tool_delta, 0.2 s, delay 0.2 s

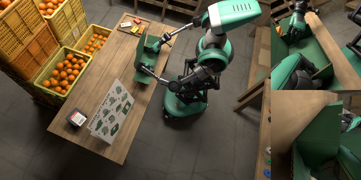R 156 1383 1144, -67 69 27, -32 5 -94, 0, tips 14 38 125, 21 52 125, 4 53 125, -13 51 121, -28 51 109. L 131 1364 890, 23 96 -15, -28 -8 -96, 0, tips 16 -37 124, 23 -52 126, 4 -51 123, -12 -49 122, -27 -48 109. Base. Camera 1409, 1 89 46, 100 -1 0

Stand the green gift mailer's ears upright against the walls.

R505498506501500500500t504508498i500496498m500500499r500498499l500500501 L499501507499499500506t500503499i500496499m500495500r500495500l500495500 B500500500
